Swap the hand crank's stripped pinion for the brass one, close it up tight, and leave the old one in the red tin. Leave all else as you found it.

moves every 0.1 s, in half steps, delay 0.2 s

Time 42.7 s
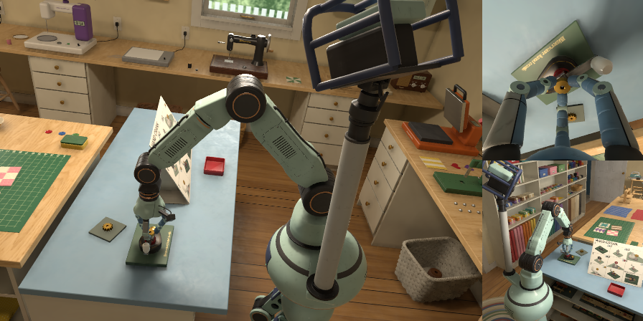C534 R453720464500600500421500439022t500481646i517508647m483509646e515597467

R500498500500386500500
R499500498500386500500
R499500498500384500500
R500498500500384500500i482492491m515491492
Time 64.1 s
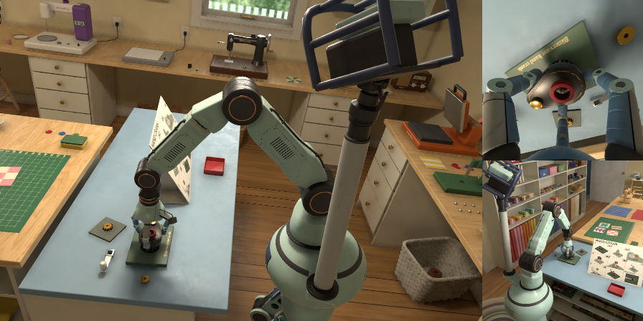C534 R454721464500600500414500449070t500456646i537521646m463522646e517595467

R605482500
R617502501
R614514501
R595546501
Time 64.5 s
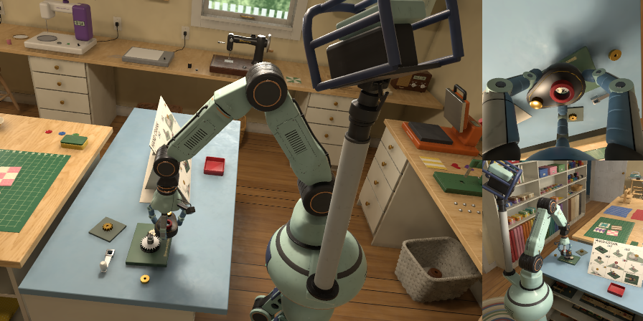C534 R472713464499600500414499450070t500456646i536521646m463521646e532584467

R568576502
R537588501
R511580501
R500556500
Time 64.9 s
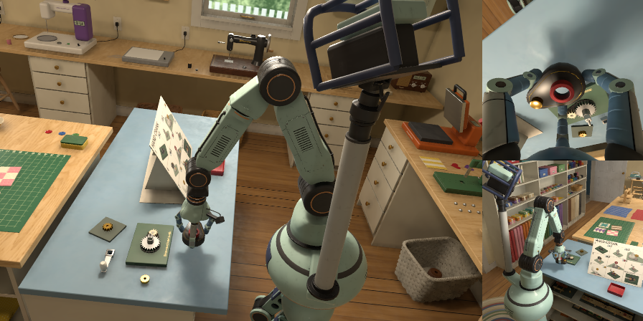C534 R490725464500600500414500449070t500456646i536521646m463521646e529586467

R500532500
R502516499
R500508500
hold
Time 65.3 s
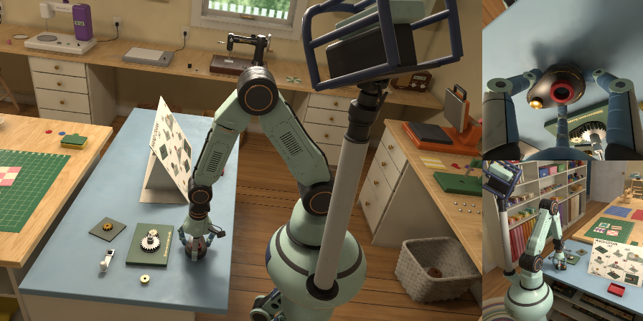C534 R491736464500600500414500449070t500456646i536521646m463521646e521592467

hold
hold
Rt500507499i492495499m508494499
R500498500500498500500t500499500i499500500m501500500
R500490500t500498500i502501500m498501500
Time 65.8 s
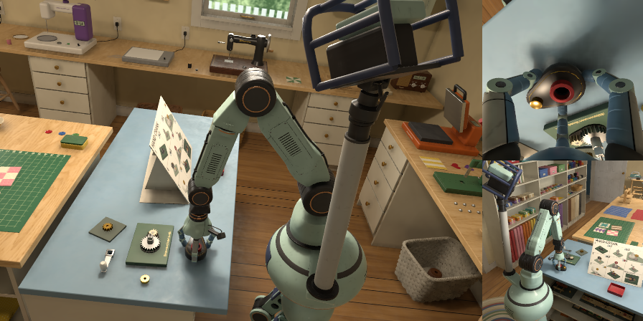C534 R491736464500600500414500449071t500456646i537521646m462522646e521592467

R500482500t500496500i503502500m497502500
R500470500t500497500i503502500m497502500
R500456500
R498434501500498500500i503501500m498501500
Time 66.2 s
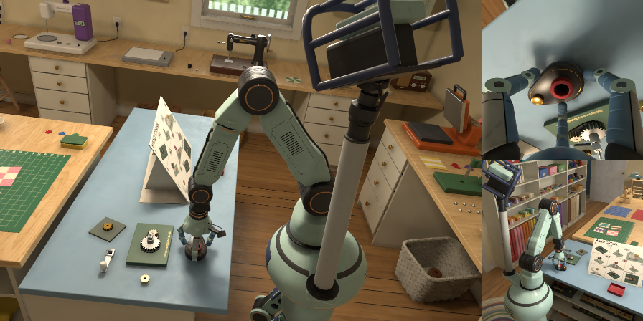C534 R491732464500600500414500449078t500452646i539523646m460523646e524590467

R488420504500490500500
R451438516499462498500i502501500
R412468527499432498500
R388490533499416498500
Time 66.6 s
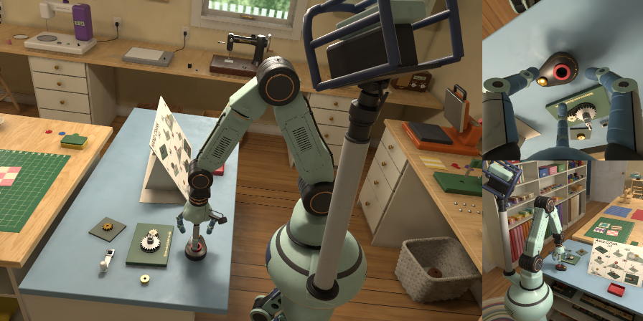C534 R486718466499600500421499438081t500451646i542524646m458524646e534583468

R387498534500414500500
R395502533501418502500
R407502531501424502500
R431500522500444503500
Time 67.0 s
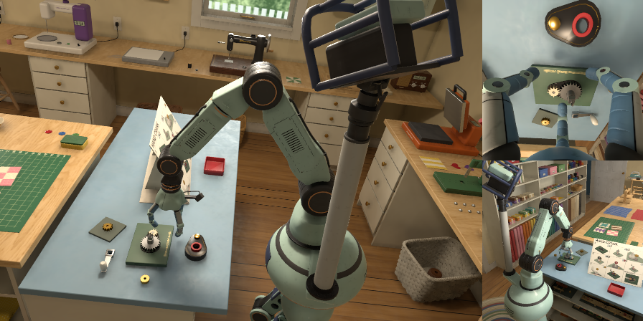C534 R463717473501600499472500404082t500451646i542525646m458524646e522591471

R459500513500468503500
R484500505501486502500
hold
hold
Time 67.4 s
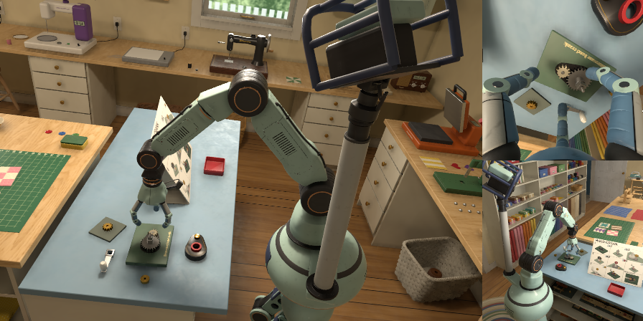C534 R453717477501600500501500400082t500451646i542525646m458524646e517596473

hold
hold
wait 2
R500510500t500505500i496497500m504498500
R497520500
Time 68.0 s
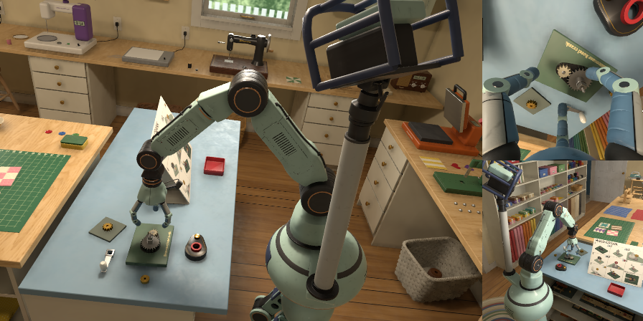C534 R453717477500600500500500400082t500451646i542525646m458524646e517596472

R497532500t500505500i496497500m504498500
R500542500t500505500i496498500m504498500
R500550500t500505500i496498500m504498500
R500546500t500505500i496498500m504498500
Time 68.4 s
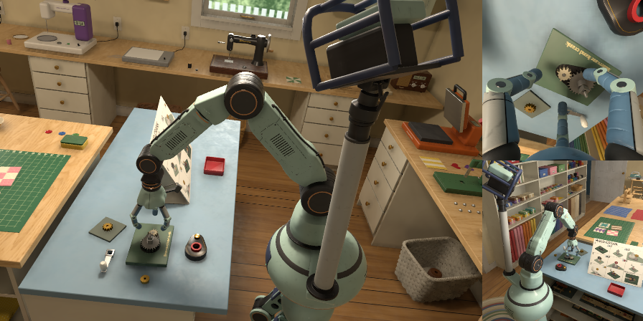C534 R453723477500600500500500400071t500457646i538522646m462522646e513599473

R499534498t500505500i496498500m504498500
R500522500t500505500i496498500m504498500
R500512500t500505500i496498500m504497500
R500508500t500505500i496498500m504497500
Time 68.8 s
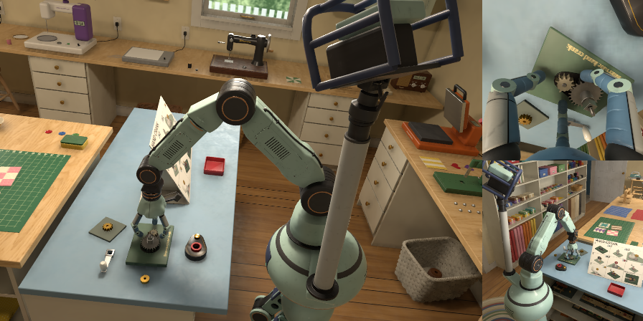C534 R452731477500600500500500400060t500463646i533519646m466520646e509603473

Rt500504500i496498500m504497500
Rt500504500i496498500m504498500
Rt500504500i496498500m504498500
Rt500504500i496498500m504498500
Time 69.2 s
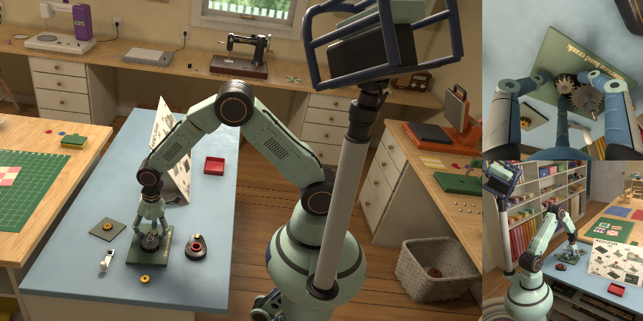C534 R452732477500600500500500400050t500469646i529517646m471516646e509604473

Rt500504500i496497500m504498500
Rt500504500i496497500m500501500
Rt500504500i496497500m500501500
Rt500504500i496498500
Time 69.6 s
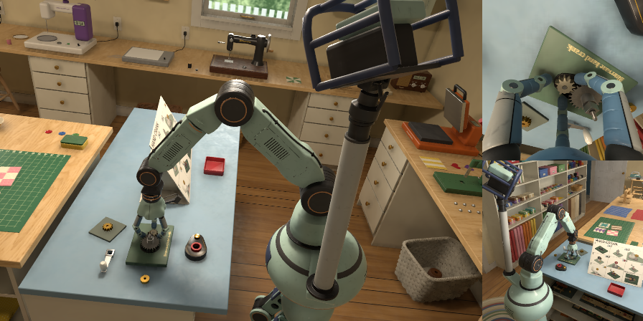C534 R452732477500600500500500400041t500474646i524514646m474515647e509604473

Rt500504500i496498500
Rt500504500i501500500
R500500500t500504500i501500500
Rt500501500i497498499m503499499
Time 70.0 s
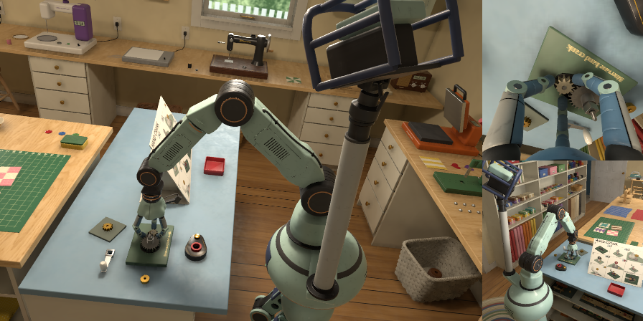C534 R452732476500600500500500400037t500478646i523513647m473515647e509604473

Rt500504498i490495496m508495497
Rt500506497i487493495m511494496
Rt500503498i492496497m504497498
Rt500504498i493496497m502499499
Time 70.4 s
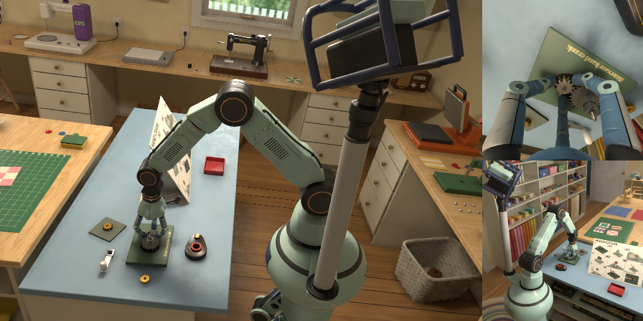C534 R453732477500600500500500400029t500480646i521512646m479512644e509604473

Rt500505498i492495497m502499500
Rt500506497i491494496m504498499
Rt500508497i489493495m505497498
Rt500509496i487492494m506496497
hold
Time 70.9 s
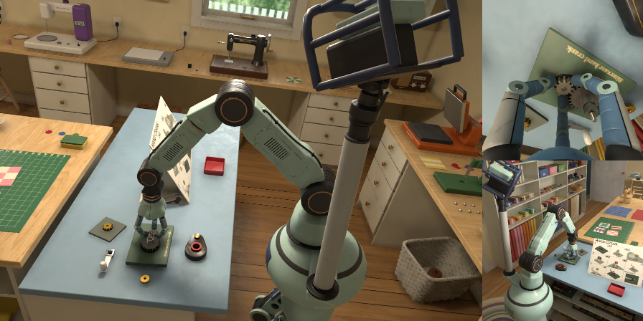C534 R453732477500600500500500400027t500480645i520512646m481511644e509604473

Ri488495495
hold
hold
R497494500
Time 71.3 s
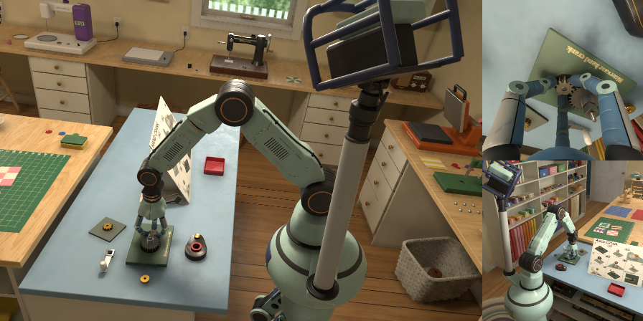C534 R453732477500600500500500400026t500481645i520510646m481510644e509604473

R497488500
R497482500
R497474500
R498462501
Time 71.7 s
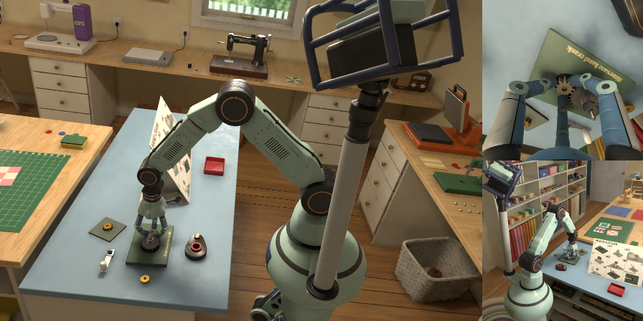C534 R453731477500600500500500400026t500481645i519511646m481511644e510603473

R502450506501500504500t500506498i492495497m506497498
R514434530504504512500t500504499i495496498m504498499
R528422557508508519500
R538428580511512527500m505498498
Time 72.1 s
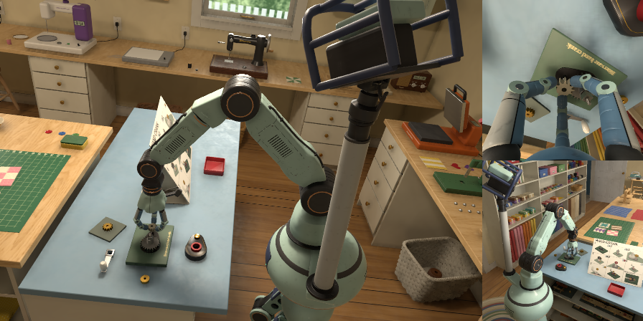C534 R453721478498600501500501400026t500481645i518512646m480511644e517595473

R543444589514514530500t500505498i494495497m506498498
R544454593513514533500t500506498i492494497m507497497
R545456595512512531500t500507497i491494496m508496496
R548458598513512528500i490494496m509495496
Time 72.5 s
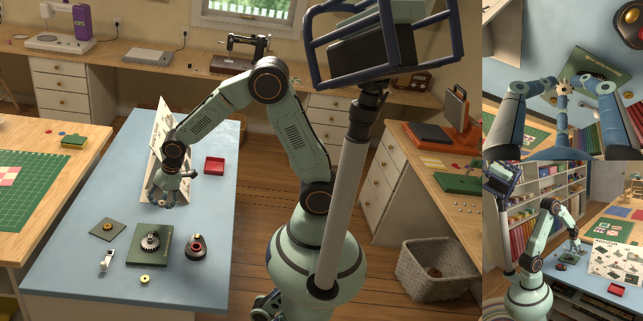C534 R461707495478597510490508401026t500481646i519511646m480511644e536583477

R545462595511514527500i490494495
R534474575508512519500
R526484558507508512500
R520490551506506508500t500506498i492495497m506497498
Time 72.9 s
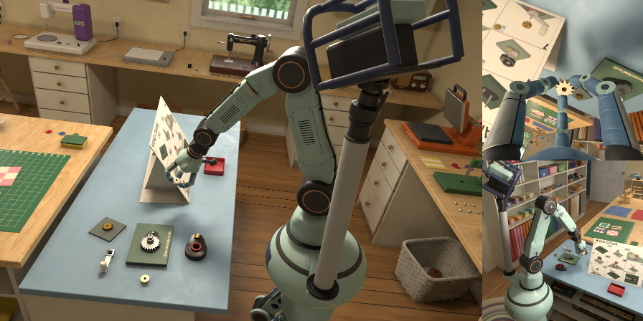C534 R470698516459589521478512403026t500481646i519511646m481511644e548577479

R520490548505506506500t500504498i495496498m504498498
R525492557504508505500
R534496578503512503500m505498498
R539504594500514500500i494496497
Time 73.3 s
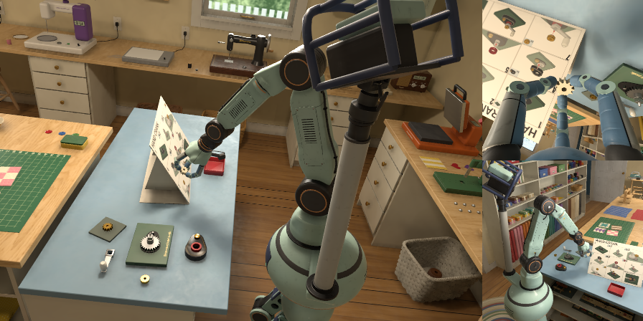C534 R475696526455585527473515405026t500481646i519511646m480511644e551576481

R545514605495514494500
R545526605488512489500t500506498i492496497m507497498
R544534606483512483500t500504498i494497498m505497498
R543538604482514478500t500505498i493496497m506497497
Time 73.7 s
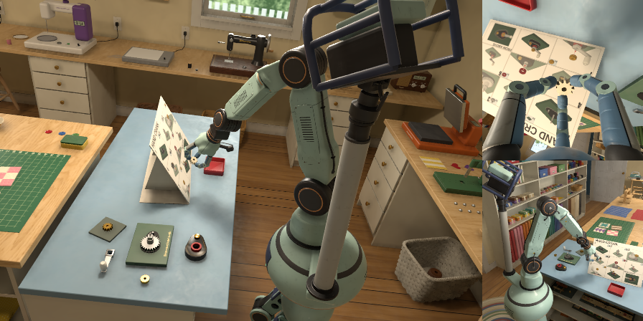C534 R483697546461587529464514408026t500481646i519511646m480511644e550579490

R544542603480514475500t500506497i492494496m507496496
R542544600476514473500t500507497i490494495m509495496
R539546600476514473500
R538550598476514473500
